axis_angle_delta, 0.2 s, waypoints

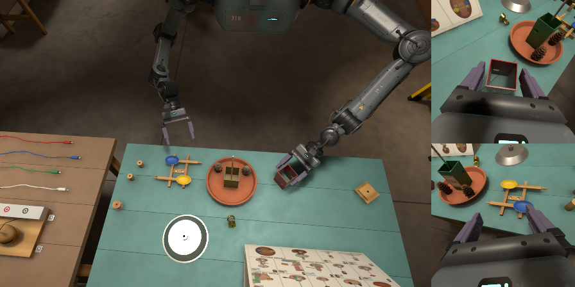R 454 -274 89, 77 28 -57, 34 -94 0, 94. L 575 158 78, 51 -62 -60, -78 -63 0, 75. Base. Camera 953 -59 995, -47 -7 -88, -9 100 -3

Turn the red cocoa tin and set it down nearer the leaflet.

right position: 0.0 0.0 0.0; rotation: 0.06 0.09 -0.99 0.9
left position: 0.0 0.1 0.1; gripper: 5.5
